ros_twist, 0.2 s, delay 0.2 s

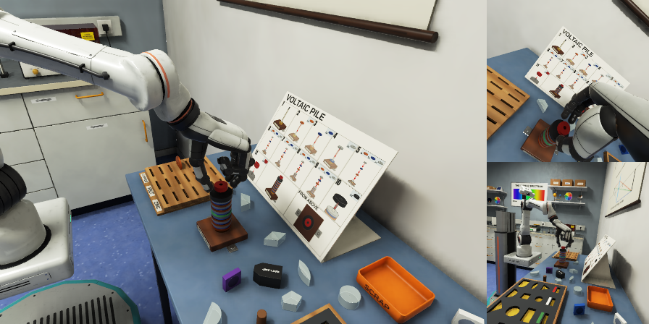R 552 -253 164, 1 -1 -100, 100 5 0, 38, tips 21 37 177, 34 96 178, 9 96 178, -14 57 94, -30 55 84. Camera 326 -806 576, 39 76 -52, 90 -45 2

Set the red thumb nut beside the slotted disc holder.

twist: {linear: {x: -0.002, y: 0.002, z: -0.004}, angular: {x: 0.00, y: 0.00, z: 0.00}}
gripper: {position: 0.022}
thumb: {thumb_x: 0.000, thumb_y: 0.017, thumb_z: 0.001}
index: {index_x: 0.000, index_y: -0.023, index_z: 0.002}
middle: {middle_x: 0.000, middle_y: -0.019, middle_z: 0.000}
ring: {ring_x: 0.000, ring_y: 0.000, ring_z: 0.000}
little: {little_x: 0.000, little_y: 0.000, little_z: 0.000}
